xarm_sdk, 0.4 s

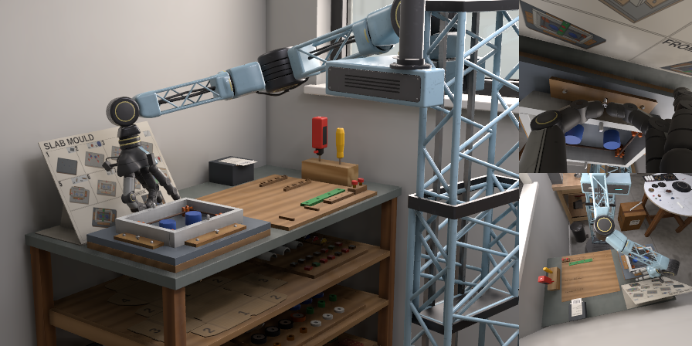R 662 442 930, -20 -10 -97, 41 -91 1, 3, tips 0 -15 158, 30 116 164, 0 11 160, -30 116 165. Base. Camera -1216 1608 1543, 75 -63 -23, -64 -76 -1
arm.set_servo_cartesian([661.5, 441.7, 930.3, 179.7, 12.9, 24.1])
arm.set_gripper_position(16)
arm.move_thumb(0.0, -15.1, 158.3)
arm.move_index(30.3, 115.9, 164.2)
arm.move_middle(0.0, 11.2, 160.1)
arm.move_ring(-30.3, 115.6, 164.5)
base.move(0.0, 0.0, 0.0)

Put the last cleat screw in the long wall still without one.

arm.set_servo_cartesian([660.4, 440.9, 926.0, 179.7, 12.9, 24.1])
arm.set_gripper_position(0)
arm.move_thumb(0.0, -13.2, 157.5)
arm.move_index(30.3, 116.2, 163.8)
arm.move_middle(0.0, 8.8, 158.8)
arm.move_ring(-30.3, 116.0, 163.7)
